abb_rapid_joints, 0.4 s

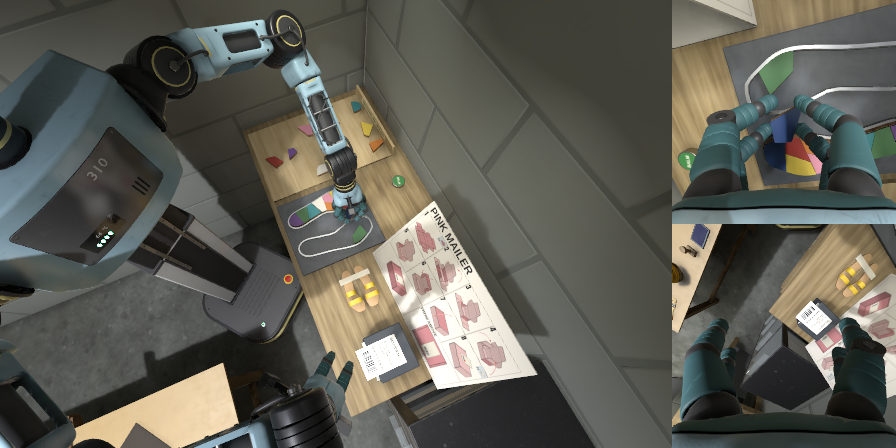R joints 77 23 -70 75 -106 101 138, 552 -112 358, 0 0 -100, 0 100 0, 112, tips 19 -66 131, 19 66 131, -19 66 131, -19 -66 131. L joints 32 70 -77 98 62 -36 73, 392 330 75, 22 -17 -96, -79 -61 -7, 15, tips 19 17 130, 19 -14 130, -19 -21 131, -19 21 131. Torso joints 915. Base. Camera 561 -11 975, -20 30 -93, 89 45 -5
T_ROB_R: MoveAbsJ [76.6,22.9,-70.0,74.6,-106.1,100.5,138.0], vmax, fine, tool0;
T_ROB_R: g_MoveTo 111.7;
T_ROB_R: Set_thumb [18.6,-65.9,131.2];
T_ROB_R: Set_index [18.6,65.7,131.2];
T_ROB_R: Set_middle [-18.6,65.7,131.2];
T_ROB_R: Set_ring [-18.6,-65.7,131.2];
T_ROB_L: MoveAbsJ [31.7,69.8,-76.8,98.1,62.0,-36.3,72.6], vmax, fine, tool0;
T_ROB_L: g_MoveTo 14.9;
T_ROB_L: Set_thumb [18.6,17.4,130.0];
T_ROB_L: Set_index [18.6,-13.7,129.6];
T_ROB_L: Set_middle [-18.6,-21.0,131.4];
T_ROB_L: Set_ring [-18.6,20.6,131.5];
Set_torso [915.0];
Set_base [0.0,0.0,0.0];

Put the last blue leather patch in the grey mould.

T_ROB_R: MoveAbsJ [76.5,23.0,-70.0,74.8,-106.1,100.5,138.1], vmax, fine, tool0;
T_ROB_L: MoveAbsJ [31.1,64.1,-76.7,91.8,60.8,-31.8,88.2], vmax, fine, tool0;
T_ROB_L: g_MoveTo 14.7;
T_ROB_L: Set_thumb [18.6,17.2,130.0];
T_ROB_L: Set_index [18.6,-13.6,129.1];
T_ROB_L: Set_middle [-18.6,-14.6,130.0];
T_ROB_L: Set_ring [-18.6,13.9,129.9];
Set_base [0.1,-0.1,0.0];
